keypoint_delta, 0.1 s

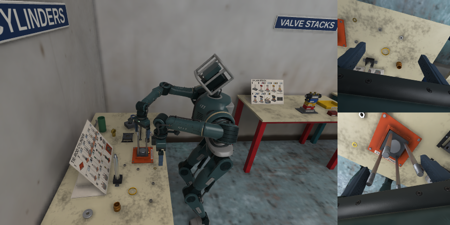R -145 769 1079, 0 100 -1, -76 1 65, 105. L -11 673 757, 0 100 0, 10 0 -100, 110. Base. Camera 967, 2 48 88, 100 -5 0

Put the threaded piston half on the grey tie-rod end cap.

R499465500500500501500500501 L500499500 B500500500
